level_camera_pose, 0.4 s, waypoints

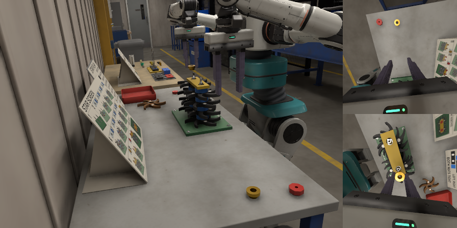R 75 224 1228, 0 100 1, -97 0 24, 33. L 154 222 776, 0 100 1, -98 0 -20, 54. Base. Camera 1272, -3 35 94, 100 8 0
R519556557500600501403500524033 L538556444500600501402500480054 B500500500

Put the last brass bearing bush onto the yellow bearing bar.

R520556554500600500403500524023 L542562420500600500402500480054
